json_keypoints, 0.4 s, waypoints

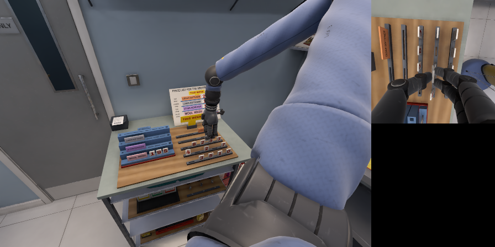R 418 -679 993, 2 -2 -100, -83 56 -3, 0, tips 0 -12 176, 15 11 178, -15 10 178. Base. Head -51 33. Camera 107 -78 1517, 52 -65 -55, -78 -62 0
{"arm": {"points": [416.0, -676.2, 1112.7, 426.7, -684.5, 993.0, 410.1, -673.2, 992.5], "thumb": [0.0, -12.1, 176.1], "index": [15.2, 10.7, 177.8], "middle": [-15.2, 10.3, 178.2]}, "base": [0.0, 0.0, 0.000], "head": [-0.897, 0.582]}

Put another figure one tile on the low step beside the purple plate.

{"arm": {"points": [519.7, -554.2, 1127.1, 535.7, -565.5, 1008.3, 519.2, -554.3, 1006.7], "thumb": [0.0, -2.5, 171.4], "index": [15.2, 3.2, 175.0], "middle": [-15.2, 1.8, 175.0]}, "base": [-0.1, 0.0, 0.000]}
